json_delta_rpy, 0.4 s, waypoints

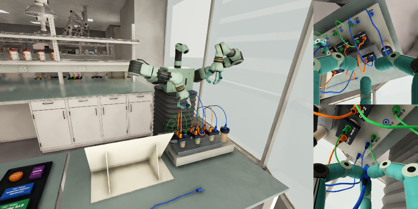R 374 -99 272, 9 41 -91, -99 -1 -10, 8, tips 0 -11 131, 10 6 132, -12 7 131. L 415 72 451, 1 -9 -100, -3 100 -9, 30, tips 0 23 132, 20 -11 133, -20 -12 133. Base. Camera 1251 -738 658, -86 38 -33, 40 92 4

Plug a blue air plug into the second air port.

{"right": {"position": {"x": -10.5, "y": -11.8, "z": -35.0}, "rotation": {"roll": -10.1, "pitch": 1.9, "yaw": -18.6}, "grip": 0.00, "thumb": {"thumb_x": 0.0, "thumb_y": 9.0, "thumb_z": -6.1}, "index": {"index_x": -16.0, "index_y": -7.0, "index_z": -14.0}, "middle": {"middle_x": 15.0, "middle_y": -10.0, "middle_z": -12.0}}, "left": {"position": {"x": 0.6, "y": 2.4, "z": 0.5}, "rotation": {"roll": 0.3, "pitch": 0.2, "yaw": -0.1}, "thumb": {"thumb_x": 0.0, "thumb_y": 0.8, "thumb_z": 0.0}, "index": {"index_x": -0.1, "index_y": 0.1, "index_z": 0.1}, "middle": {"middle_x": -0.8, "middle_y": -0.9, "middle_z": 0.1}}, "base": {"forward": -0.3, "left": 0.3, "turn_left": 0.0}}
